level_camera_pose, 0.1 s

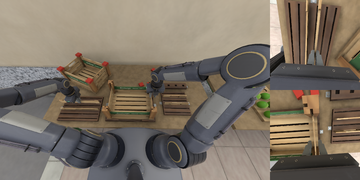R 129 595 349, 0 100 0, 100 0 1, 24. L -432 661 339, 0 100 0, 2 0 100, 5. Base. Camera 746, 0 83 56, 100 0 0
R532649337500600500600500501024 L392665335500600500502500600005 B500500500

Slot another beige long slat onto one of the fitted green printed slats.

R536646337500600500599500512024 L402656338500600500502500600000
